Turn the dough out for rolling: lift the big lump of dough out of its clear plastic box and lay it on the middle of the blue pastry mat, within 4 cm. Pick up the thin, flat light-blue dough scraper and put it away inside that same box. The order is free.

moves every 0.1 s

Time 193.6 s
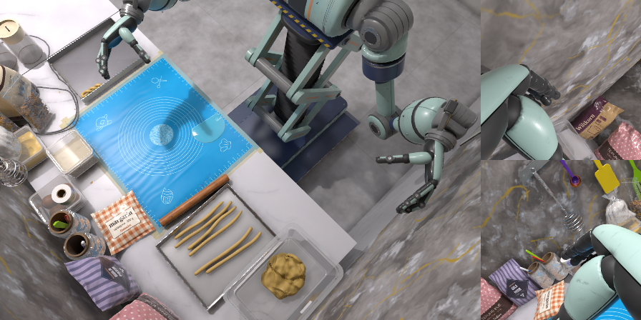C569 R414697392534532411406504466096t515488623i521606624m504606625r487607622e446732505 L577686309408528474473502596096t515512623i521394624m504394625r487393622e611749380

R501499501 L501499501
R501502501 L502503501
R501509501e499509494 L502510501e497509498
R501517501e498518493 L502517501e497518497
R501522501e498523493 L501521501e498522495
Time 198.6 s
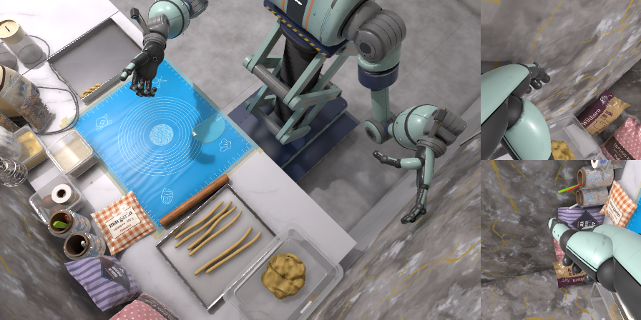C569 R435690380542444429450551430000t564595580i523580605m505584611r486578606e450747500 L577696309408529474473502596096t515537606i521370607m504369608r487369604e611759380

R513483494482487450500e506506486
R508487495483485447500e506506485
R504492495484484445500e507507484
R499498494485484443500e507506484
R495506493486484441500e507505485
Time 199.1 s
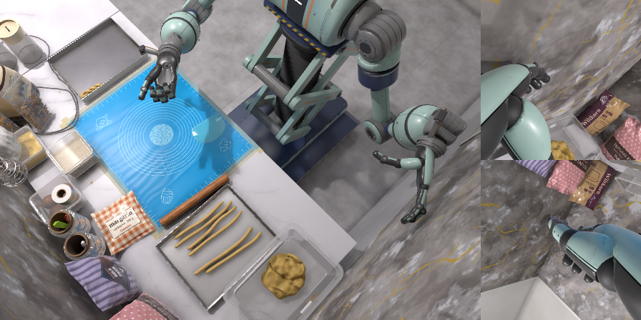C569 R435685378488412454517544412000t564595580i523580605m505584611r486578606e454750496 L577696309408529474473502596096t515537606i521370607m504369608r487369604e611759380

R492515492487485440500e509507484
R491525490488486439500e513510482
R493534488488486439500e515511481
R497541486488488440500e514509483
R502547486490490442500e512508484
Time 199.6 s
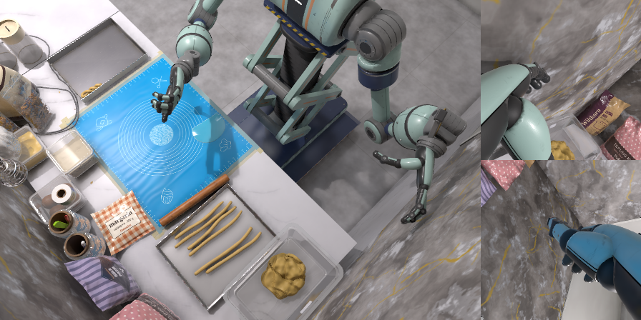C569 R428702372420458458554478419000t564595580i523580605m505584611r486578606e458754491 L577696309408529474473502596096t515537606i521370607m504369608r487369604e611759380

R507550487491492444500e510506485
R512554488492495446500e509505487
R517554490494497449500e508504487
R521553492495499453500e507503488
R523550494496501457500e506503489
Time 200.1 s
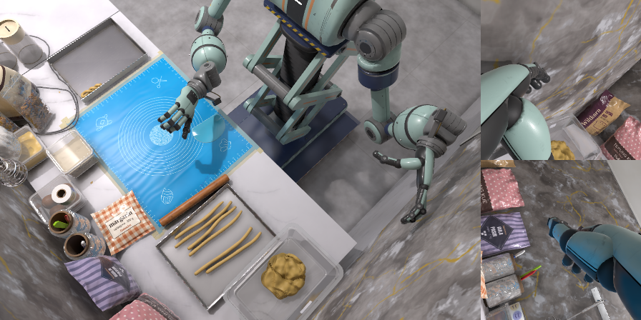C569 R435733366419534452513431429000t564595580i523580605m505584611r486578606e464757486 L577696309408529474473502596096t515537606i521370607m504369608r487369604e611759380

R525546496498502461500e505502489
R526542498499503465500e504502490
R526537500500504470500e503501491
R524531502501504474500e503500492
R521525502501503479500e502500493
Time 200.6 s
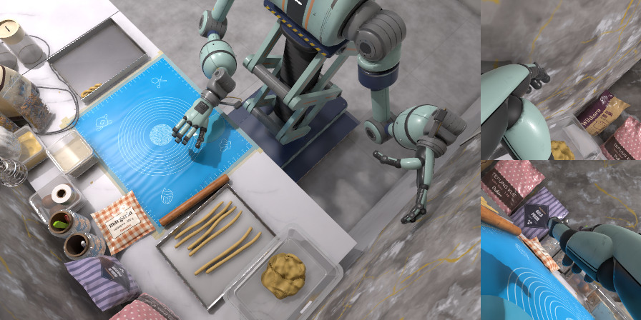C569 R450758365452576455464437431000t564595580i523580605m505584611r486578606e468758483 L577696309408529474473502596096t515537606i521370607m504369608r487369604e611759380

R517520503501503484500e501500493
R513515503501503488500e500499494
R509509502501502492500e499498494
hold
hold
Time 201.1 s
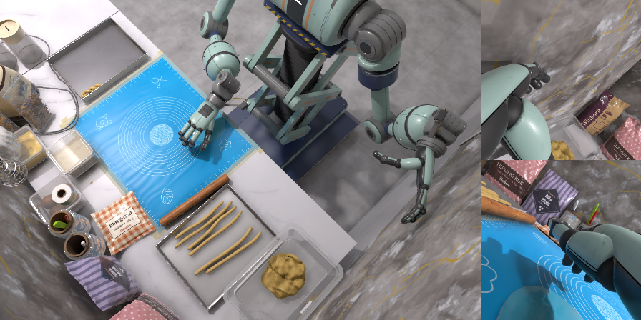C569 R455764366463583458452444432000t564595580i523580605m505584611r486578606e469759483 L577696309408529474473502596096t515537606i521370607m504369608r487369604e611759380

hold
hold
R501499501
R501498501
hold
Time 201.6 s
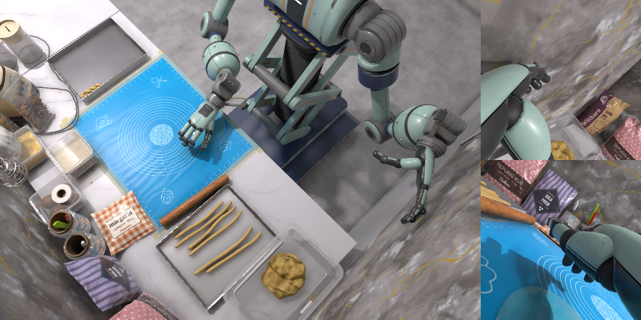C569 R455763366463583458452444432000t564595580i523580605m505584611r486578606e469759483 L577696309408529474473502596096t515537606i521370607m504369608r487369604e611759380

R501498501
hold
hold
R501500501
R501501501
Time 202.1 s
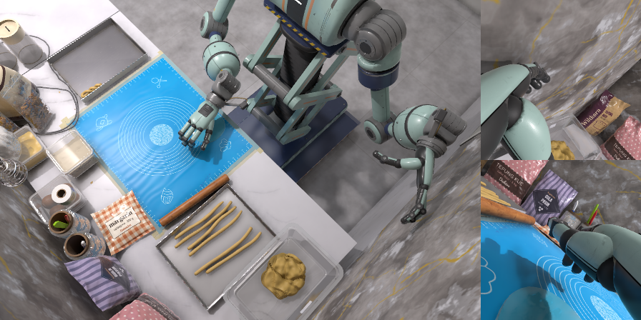C569 R455763366463583458452444432000t564595580i523580605m505584611r486578606e469759483 L577696309408529474473502596096t515537606i521370607m504369608r487369604e611759380

R501503501
R502504501
R502504502
R502504502
R501504501
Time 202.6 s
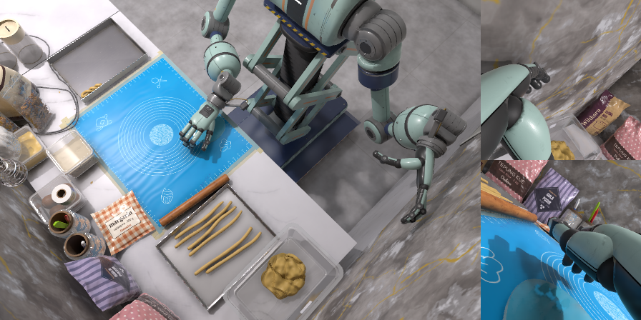C569 R455766366463583458452444432000t564595580i523580605m505584611r486578606e470759483 L577696309408529474473502596096t515537606i521370607m504369608r487369604e611759380

R502504501
R502503501
R502503501
R501504501
R501505501
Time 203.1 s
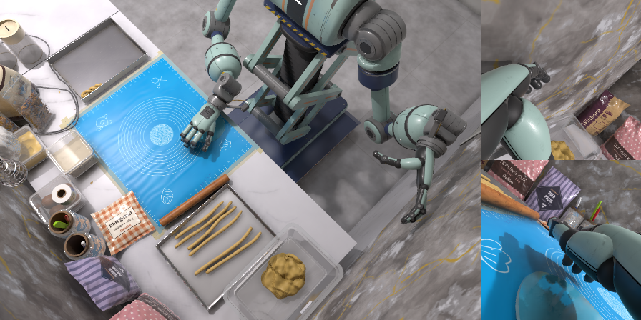C569 R456768366463583458452444432000t564595580i523580605m505584611r486578606e470760484 L577696309408529474473502596096t515537606i521370607m504369608r487369604e611759380

R501505501
R501505501
R501505501
R501499501
hold
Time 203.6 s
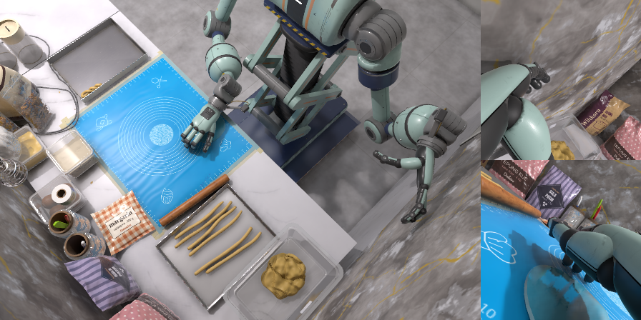C569 R456770366463583457452444432000t564595580i523580605m504585611r486578606e471760485 L577696309408528474473502596096t515537606i521370607m504369608r487369604e611759380

hold
hold
hold
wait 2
R505500504m501500500
R512501510
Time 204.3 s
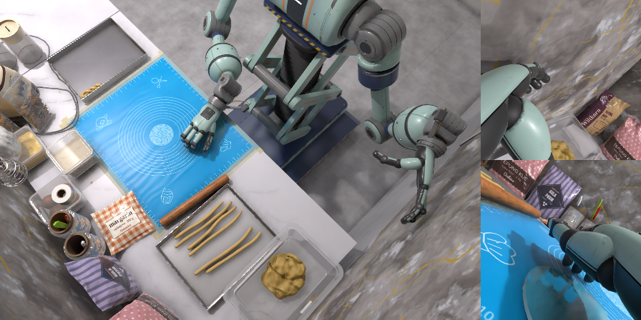C569 R456770366463583458452444432000t564595580i523580605m505584611r486578606e471760485 L577696309408529474473502596096t515537606i521370607m504369608r487369604e611759380

R517501515
R518502516
R518502516501500500500m500498500e499500507
R518502516e490496505
R513502512m499496500
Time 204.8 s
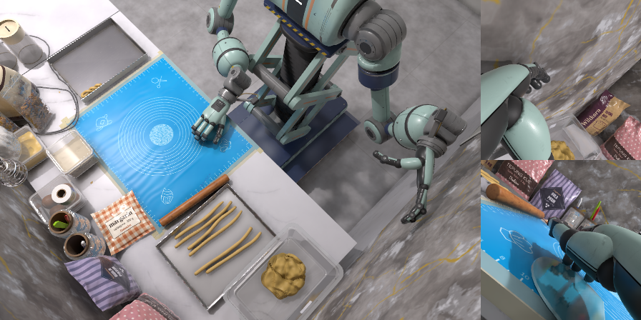C569 R465770374463583458452444432000t564595580i523581605m505587611r486578606e473761491 L577696309408528474473502596096t515537606i521370607m504369608r487369604e611759380

R507502506e493497499
Ri500499500m500495500
R501502501m500494500
hold
Ri500499500m500493499
hold
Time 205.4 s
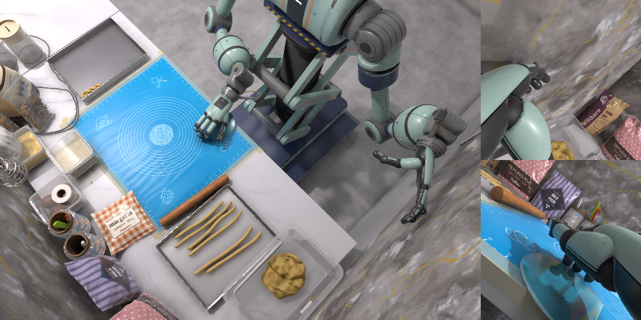C569 R466770376463583457453444432000t564595580i523581605m504587612r486578606e472761492 L577696309408528474473502596096t515537606i521370607m504369608r487369604e611759380

Ri500499500m501493499e493497495
Rm501493499e483492493
Rm501492499e475488491
Re472485489
R502503501e473484489
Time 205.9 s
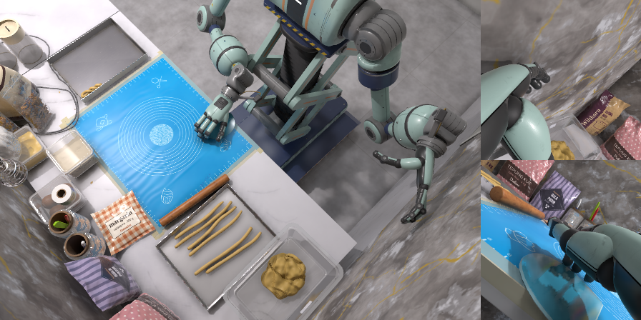C569 R466770376463582457453443432000t564595580i523580605m505585611r486578606e464757490 L577696309408529474473502596096t515537606i521370607m504369608r487369604e611759380

R504504503m500492499e479487490 L499500500500500499500t500497503i500505504m500504503r500503503
R508504504e490494494 L496503497500501498500t500495505i500507506m500505505r500505505
R512504505i500501500 L492505494499503496500i500507505m500505504
R515504506 L490506492499503495500t500496503m500504503r500505504
R515504507 L488506491499503494500t500497502m500503502
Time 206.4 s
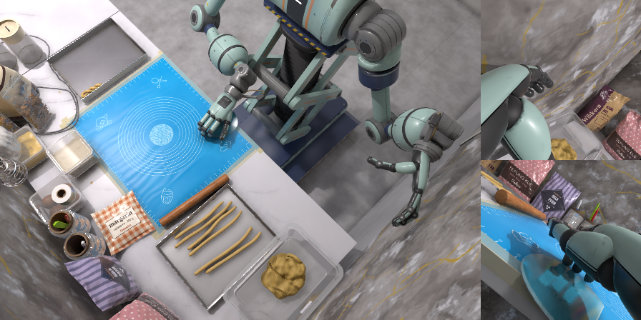C569 R469770377463582457452443433000t564595580i523581605m504585611r486578606e461755488 L574698306409533476476504597096t515532611i521378613m504375613r487375609e611758379

R514504507m501491498 L486507489499504494500t500499501m500501500
R511504507501499499500i500499500 L485508488499504494500t500497501i500503502m500502500
L485509488499504493500t499500500i500500501m500500501
R502502502m501491499 L484509488499504493500t500499501m500500501
R500499500502500499500 L484509488499504493500t500495504i500502501m500501501
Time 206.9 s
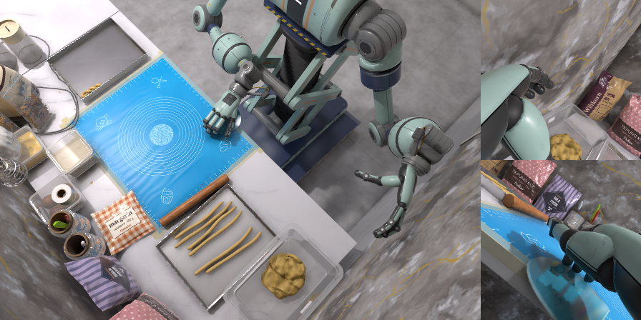C569 R473770379463582457453443432000t564595580i523580605m505585611r486578606e462756489 L566703301411543482483507598096t515529612i521379614m504377614r487377611e613756375

R498492498 L484509487499504493500t500501500i500500499m500501500
R495481495 L484508487498504493500t500502499i500499499m500499500
R488471497499501500500m500500501e485490488 L483509488498504493500m500499500
R478467504m499506501 L483509488499504493500
R469469513499501500500m499507501 L484508488499504493500
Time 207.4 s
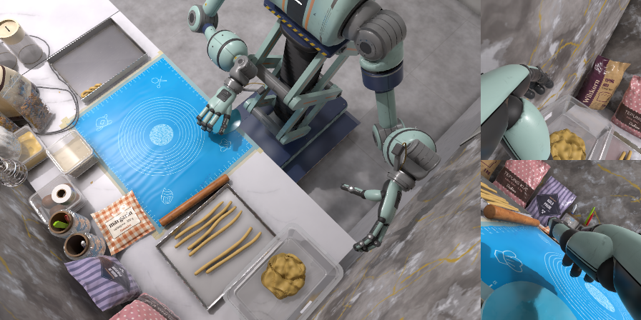C569 R467759378464583458451445432000t564595580i523580605m505579611r486578606e458753486 L556709293417555488493511599096t515529613i521378613m504377615r487377611e614753370

R462475522 L484508488499504492500
R460480527499501500500e472476530 L484509488499504492500
R459481528499502500500m500501500e472473533 L483508488499504493500
R459482528 L483509488498504493500
R459482528500501499500 L483509488498504493500
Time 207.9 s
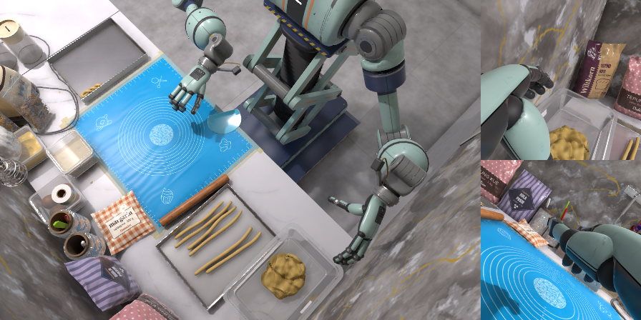C569 R446748391463583458450444434000t564595580i523580605m505584611r486578606e444741503 L547714287425565493502514599096t515529613i521378613m504377615r487377611e614748362

R459482529500501499500 L484509488499504493500
R459482528499502500500 L484508488499504493500
R459482528e485463534 L484509488499504493500
R459482528499501500500 L483509488499504493500
R458481529499502500500 L483509488499504493500
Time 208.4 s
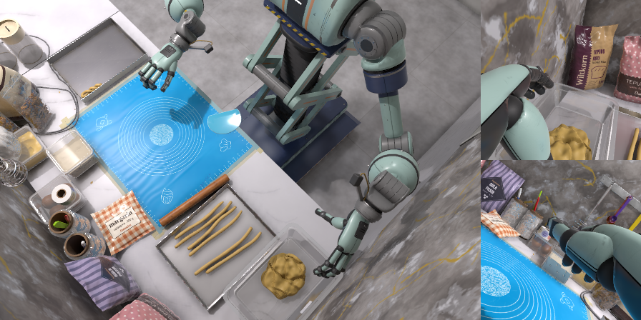C569 R424739405463583458448444436000t564595580i523580605m505584611r486578606e437722524 L538719280434575497512514598096t515529613i521378613m504377615r487377611e613743355

R459482529 L484508488498504493500
R459482529 L484508489498504493500
R459482529499501499500 L485508489499504494500
R459482528499502499500 L486507490499504495500
R461484527 L488507491499503495500
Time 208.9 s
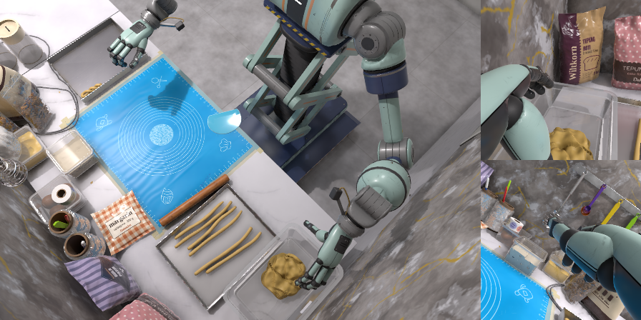C569 R402730419463583457446444438000t564595580i523580605m505584611r486578606e437700540 L529724273443582500521514597096t515529613i521378613m504377615r487377611e609738347

R466485524 L489506493499502495500
R473488521500501500500 L491505494499502496500
R482491515 L494503496499502497500
R492496508499501500500
hold
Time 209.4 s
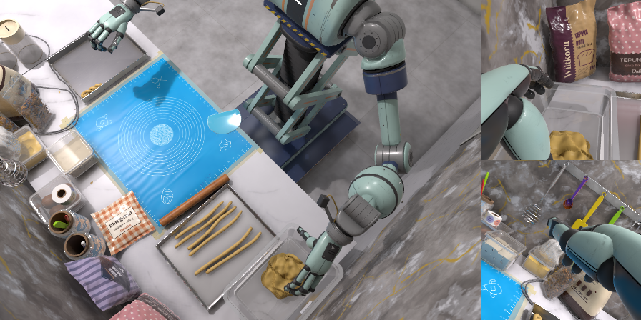C569 R390725428463583458445444438000t564595580i523580605m505584611r486578606e439690546 L525727270449586501526514596096t515529613i521378613m504377615r487377611e606735344

hold
L501499501
hold
hold
R502501503 L501499502
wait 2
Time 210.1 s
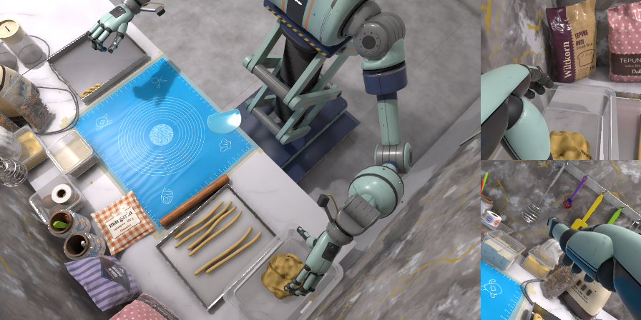C569 R390725428463582457445443439000t564595580i523580605m505584611r486578606e439690546 L525727271449586501526514596096t515529613i521378613m504377615r487377611e606735344

L502499501
hold
L501500500
L498510495501500498500
L494522489501500495500
L491531484501499493500
L490535482501499492500
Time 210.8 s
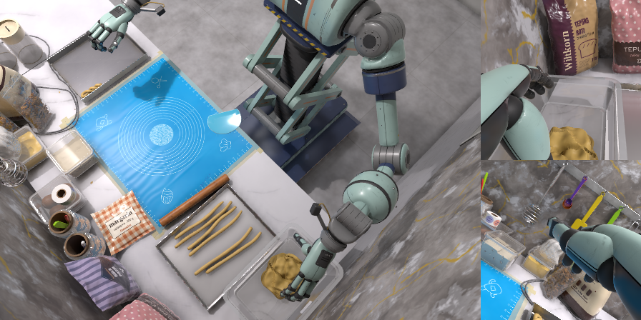C569 R390725428463582457445443439000t564595580i523580605m505584611r486578606e439690546 L523735266454589502526511596096t515529613i521378613m504377615r487377611e603735343

L492534485501499493500
L495531491501499493500
R502500503 L497528496500499494500
L499527498500499494500
L500527500501499494500
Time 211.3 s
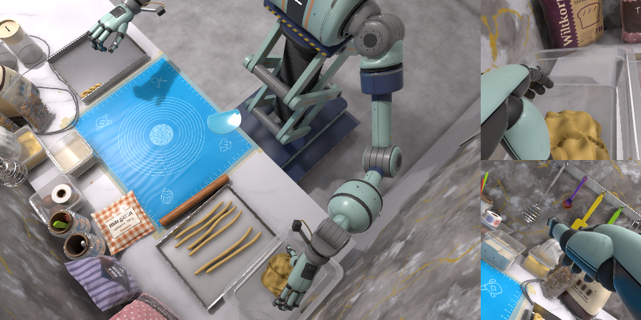C569 R390725428463582457445443439000t564595580i523580605m505584611r486578606e439690546 L520752261466594503526506596096t515529613i521378613m504377615r487377611e597736342

L500526501501500495500
L500517501500500497500
hold
hold
hold
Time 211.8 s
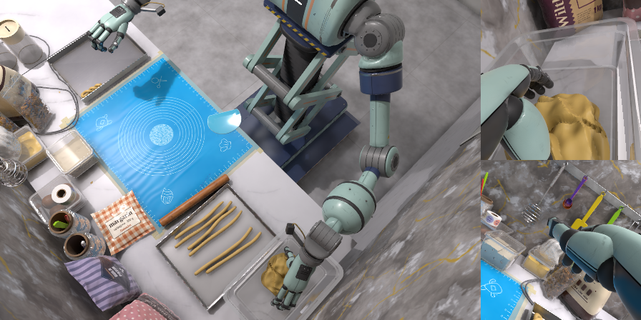C569 R390725428463582457445443439000t564595580i523580605m505584611r486578606e439690546 L520759261471595504526504597096t515529613i521378613m504377615r487377611e596737343

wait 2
L502501501
L502503501
L501505501
L501505501
R501500502 L501506502t500499500
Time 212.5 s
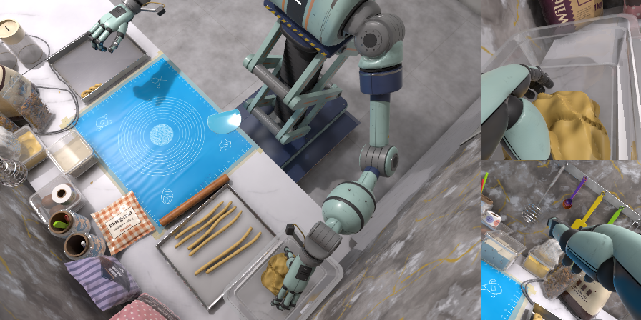C569 R390725428463582457445443439000t564595580i523580605m505584611r486578606e439690546 L520761260471595504526504597096t516530613i521378613m504377615r487377611e596738343

L501506502
R502500502 L501499501
L501498501t498498501
Lm500501500
Lt499498501
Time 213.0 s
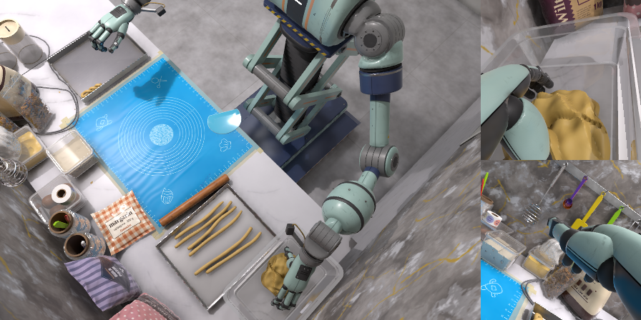C569 R390725428463582457445443439000t564595580i523580605m505584611r486578606e439690546 L520761261471596504526504597096t515530612i521378613m504377615r487377611e596738343

Lt499498501
hold
Lt500498501i500502502m500502502r500502502
L501502501t500495503i500506504m500505504r500505504
Lt500492505i500509506m500509506r500508506
Lt500490507i500511507m500512508r500511507
L501501501500500500500t500491506i500511507m500514508r500513507
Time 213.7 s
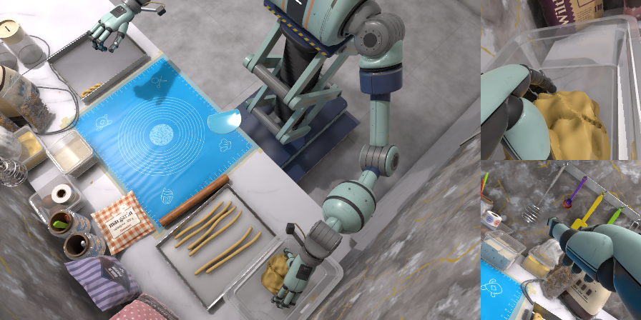C569 R390725428463582457445443439000t564595580i523580605m505584611r486578606e439690546 L520760260470595503526505597096t515525616i521386620m504382619r488382616e596738343

L501501502t500492505i500511506m500515506r500514506
L501501502t500493503i500511503m500516503r500514504
L501502502t500491504i500512502m499515502r499512502
L501502502t500493503r499510501
L501502503t500496501i500509501m499498500r499510501
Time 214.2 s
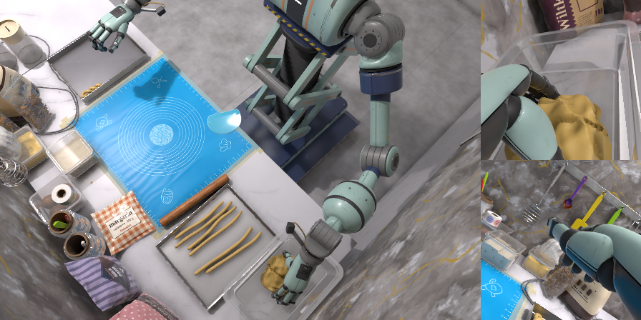C569 R390725428463582457445443439000t564595580i523580605m505584611r486578606e439690546 L520759260470595501526507596096t515520620i521400625m504395624r488396620e596737343

Li500511501r499512501
Lt500491503i500504501m500503501r500509501
Lt500479507i500510502m500510502
Lt500466507i500517502m500513501
Lt501460506i499522502m500514501
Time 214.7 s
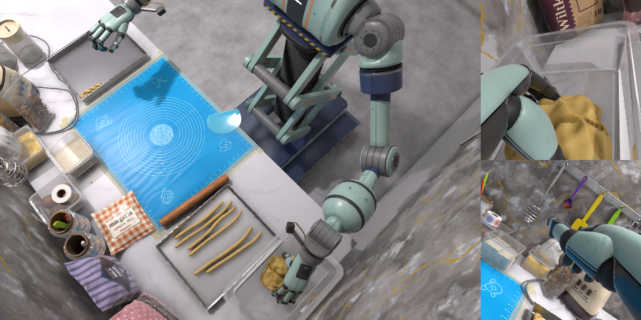C569 R390725428463582457445443439000t564595580i523580605m505584611r486578606e439690546 L520758260470595502526506596096t515513623i521404626m504397625r488401621e596737343

Lt501464504i499520501
Lt500464503i500521499m500513500r500507501
Lt500466502m500513500r500508501
Lt500467502i500519499r500508501
Lt500467500i500518498m500511499r500509500
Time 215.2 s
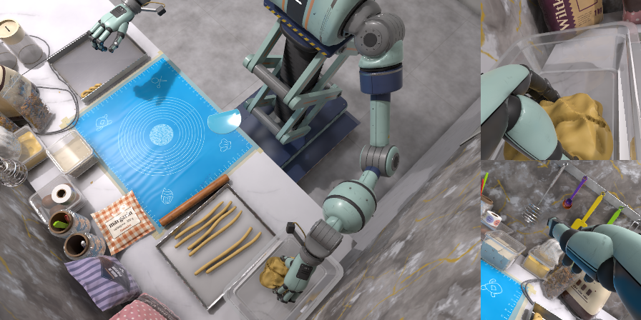C569 R390725428463582457445443439000t564595580i523580605m505584611r486578606e439690546 L520758261470595503526505596077t517501626i521413626m504405626r488405621e596737343

hold
Lt500468499i500517498m500510499r500508500
Lt500467497i500517498m500510499r499508501
Lr499508501
L501503500t499469496i500517498m500509499r500509501
